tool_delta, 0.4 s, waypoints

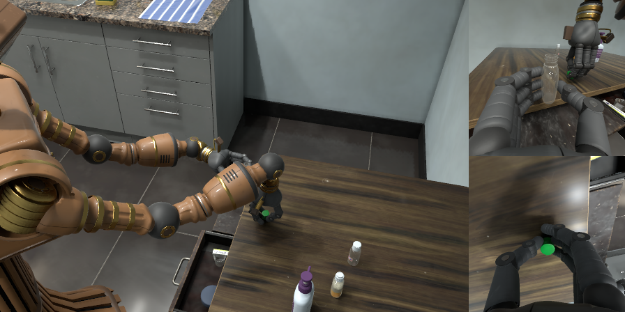R 82 1158 994, -5 100 5, -91 -7 41, 11, tips 0 -15 144, 23 1 143, 0 14 146, -23 12 146. L 25 1122 1156, 80 0 -59, -59 0 -80, 19, tips 0 24 144, 23 -14 146, 0 -14 146, -23 -12 146. Camera 1931, -1 67 74, 100 1 0

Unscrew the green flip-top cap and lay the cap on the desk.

R500500504500500500489t500509497i500500500m500492496r500490496 L500500500500500500485t500471486i500516493m500518492r500517492
